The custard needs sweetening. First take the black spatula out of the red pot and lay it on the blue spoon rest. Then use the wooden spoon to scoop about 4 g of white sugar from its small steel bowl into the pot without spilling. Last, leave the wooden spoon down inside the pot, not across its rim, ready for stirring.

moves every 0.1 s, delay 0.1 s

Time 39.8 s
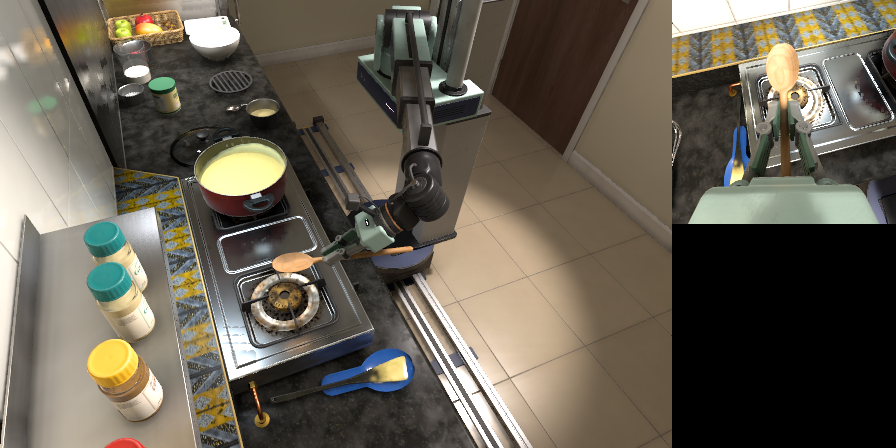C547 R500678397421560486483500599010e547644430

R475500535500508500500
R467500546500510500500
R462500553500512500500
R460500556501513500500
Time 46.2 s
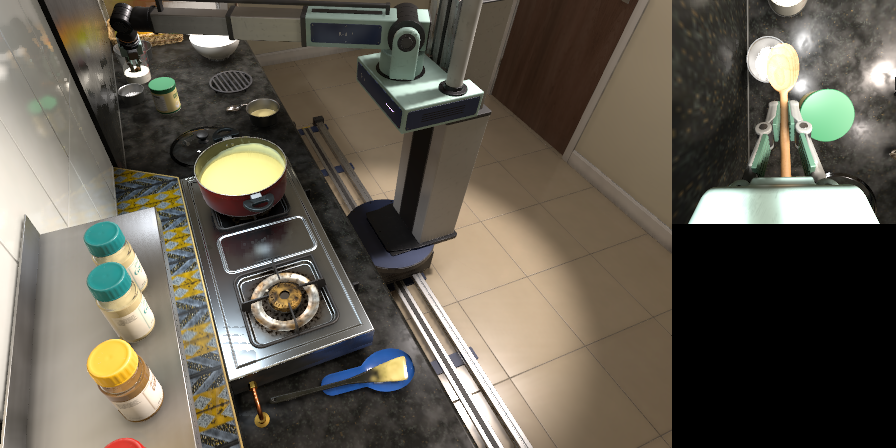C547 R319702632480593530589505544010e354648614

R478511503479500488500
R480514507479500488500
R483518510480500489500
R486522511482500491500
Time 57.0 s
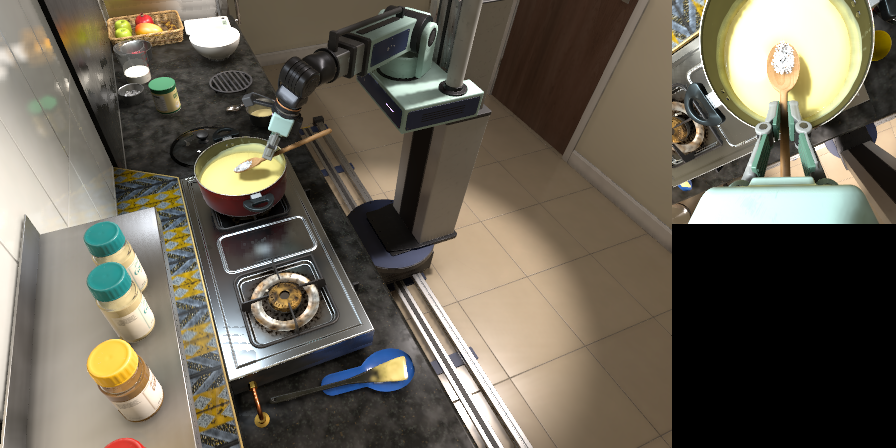C547 R459681484467594497506506600010e490630506

R492493500500500484500
R492492500500500485500
R492492501500500486500
R493494501500500488500
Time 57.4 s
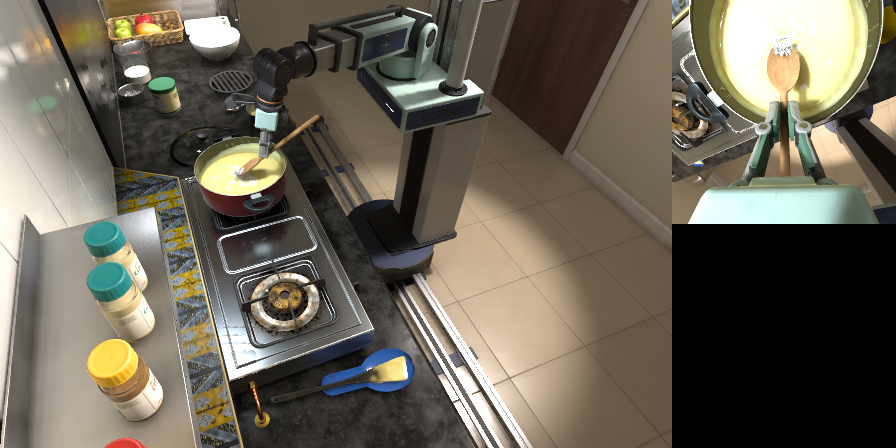C547 R456678484486599496507505600010e479626505

R495496501500500492500
R497500500500500497500
R497508500500500504500
R496518500500500511500
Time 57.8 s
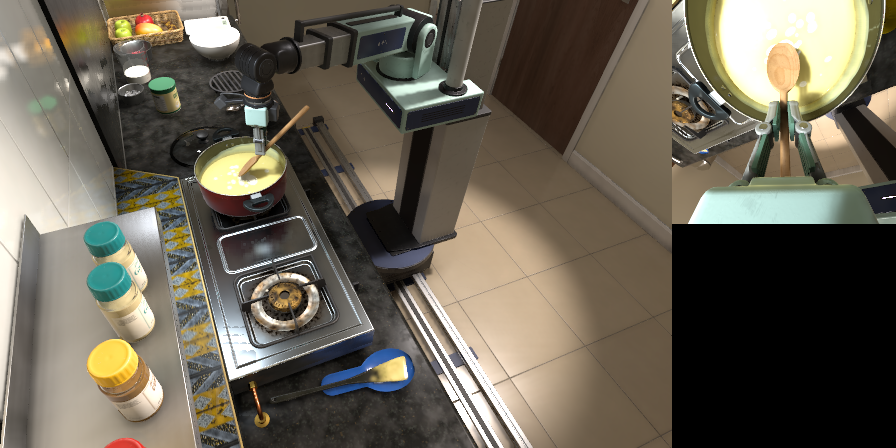C547 R455678485494600496508504600010e475626505

R493528500500500517500
R491533500501500521500
R489533500501500520500
R487528500500500518500
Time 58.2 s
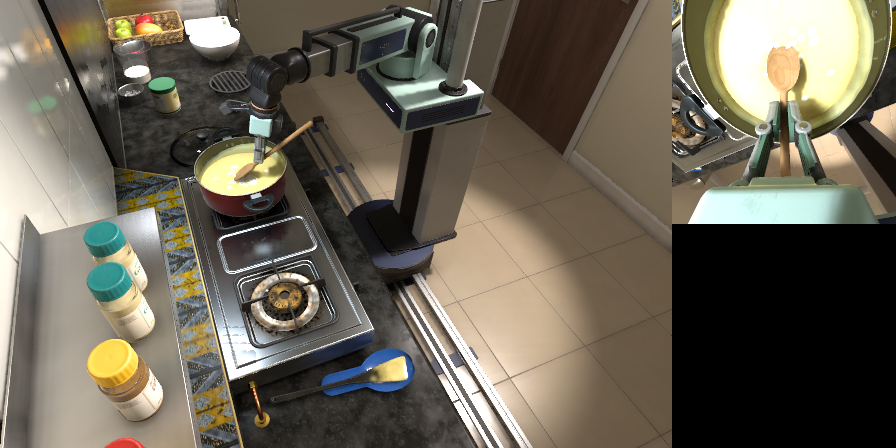C547 R452687485476597497507505600010e483636506

R485523500500500515500
R484520501500500513500
R484518501500500511500
R486515501500500509520
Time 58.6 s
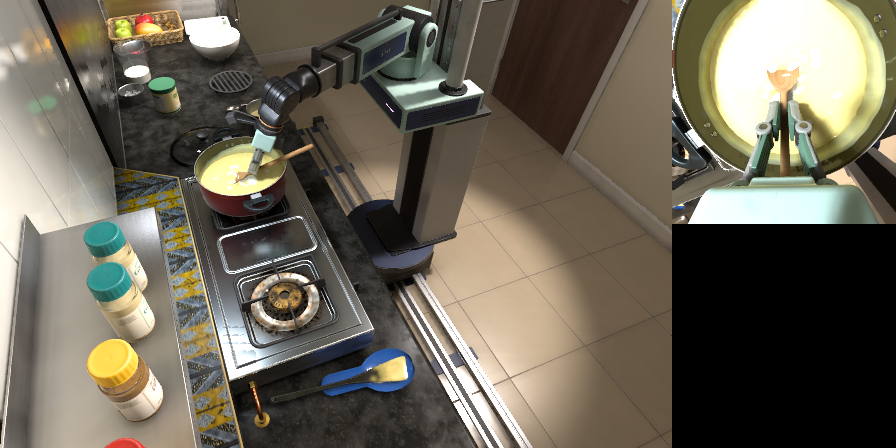C547 R447695485459591497506506600010e486645506

R490510500
R495504500500500503500
hold
hold
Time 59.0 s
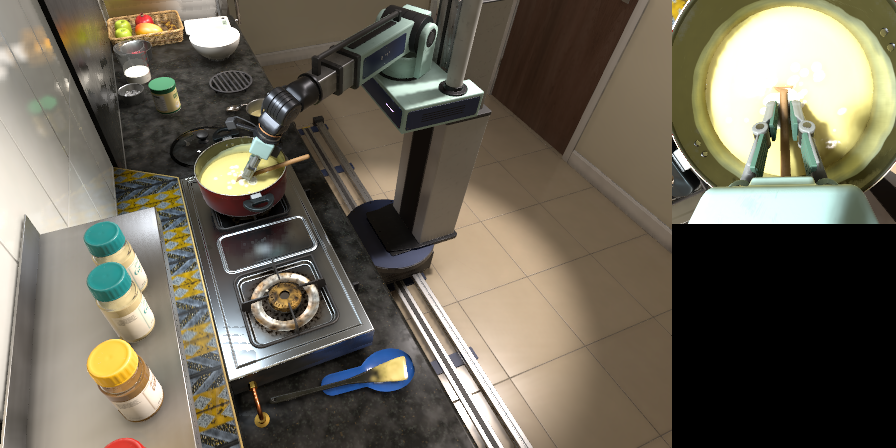C547 R444698485453588497506506600030e486648506

hold
hold
hold
R501499500
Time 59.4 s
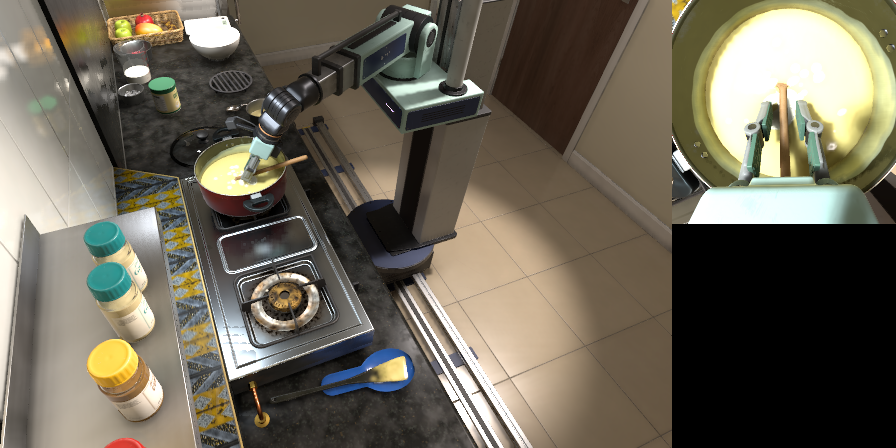C547 R444698485453588497506506600030e486648506

R502490500
R505479500501500500507
R509462500501500502500
R515450500502502505517
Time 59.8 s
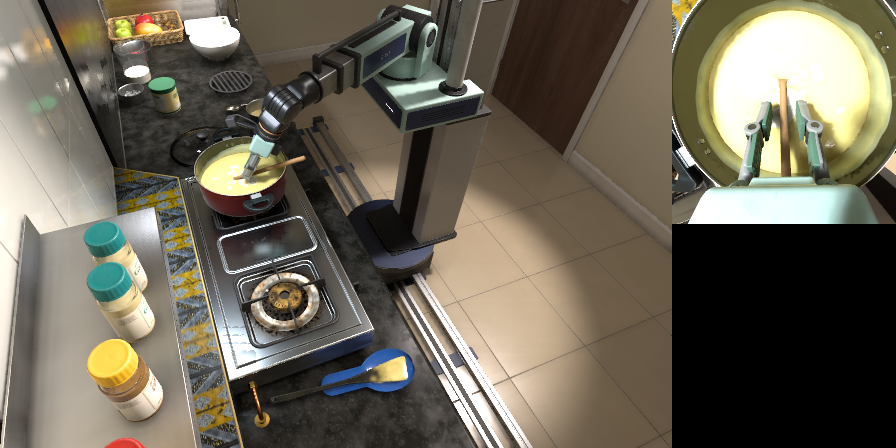C547 R445694485453588497506506600030e488643506

R521443500503504510500
R526443500505506515509
R530445499506507519500
R530449499506508520504
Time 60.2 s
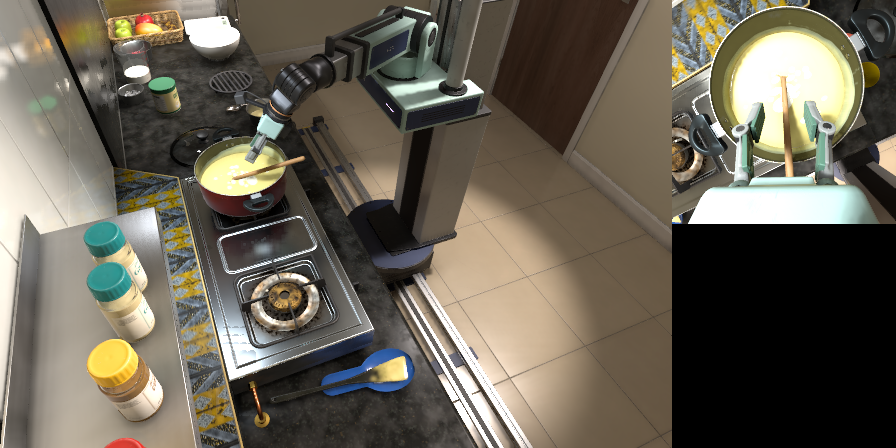C547 R452675485443582503509503600056e500631503

R525458500505507517500
R518468500503505513500
R510482500
hold
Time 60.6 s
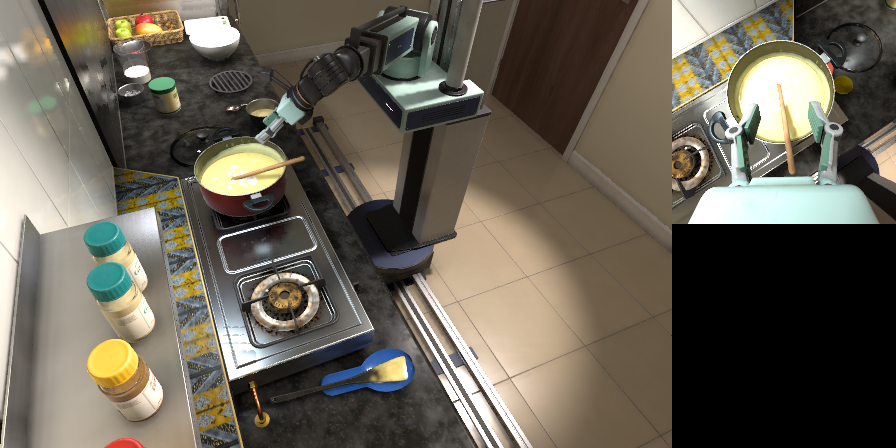C547 R460661485429570511516500599060e512627500

hold
hold
hold
hold
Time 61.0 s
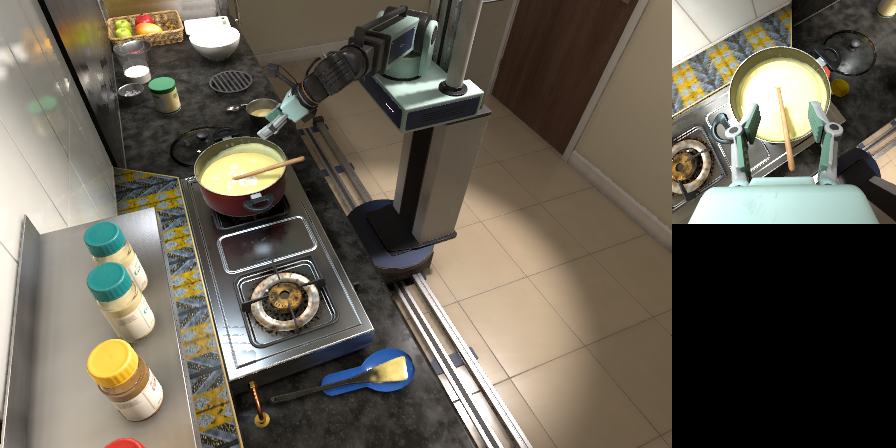C547 R461660485428569512517500599060e512626500

hold
hold
hold
hold
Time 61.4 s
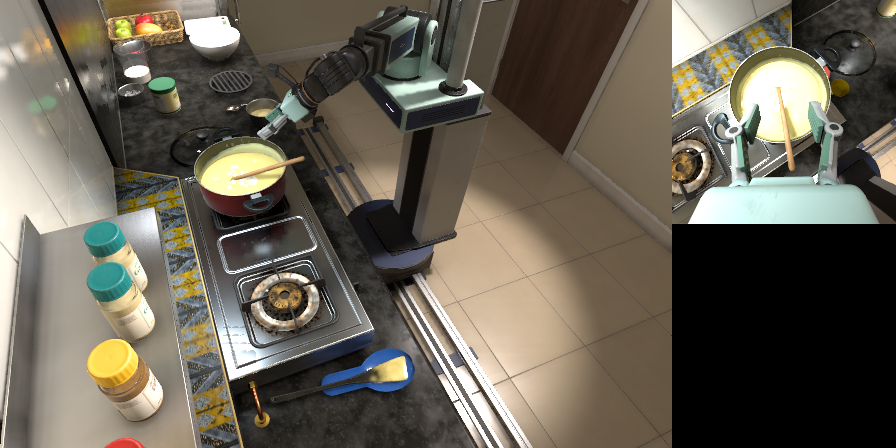C547 R461660485428568512517500599060e512626500

hold
hold
hold
hold
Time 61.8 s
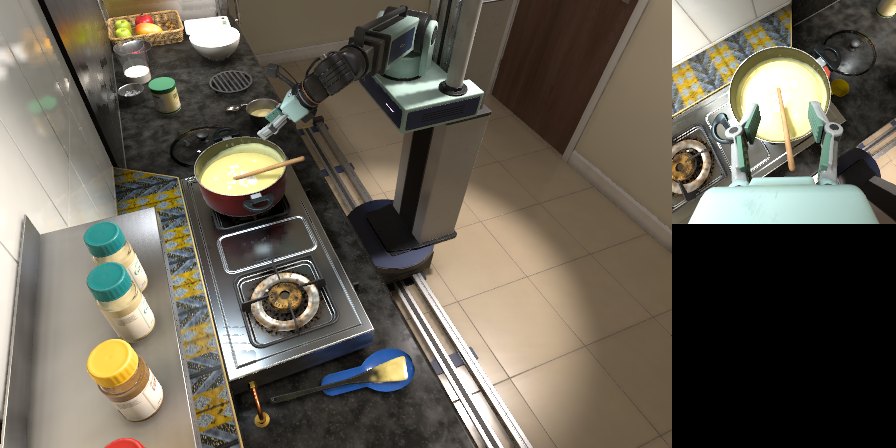C547 R461660485428569512517500599060e512626500

hold
hold
hold
hold
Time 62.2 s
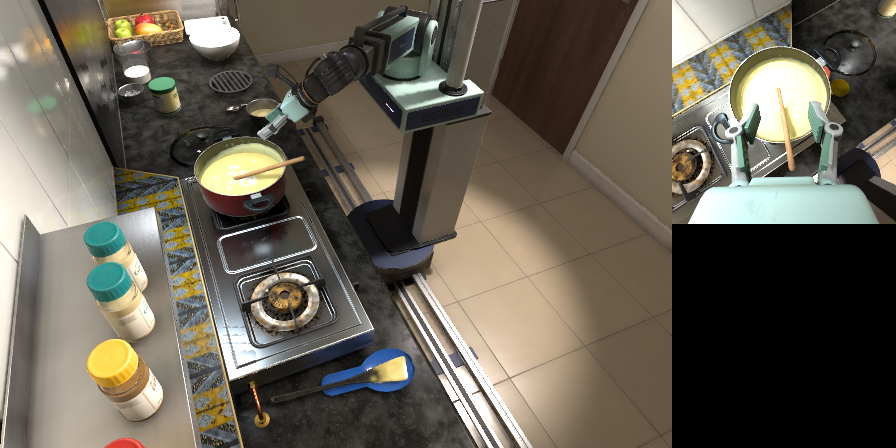C547 R461660485428569512517500599060e512626500

done
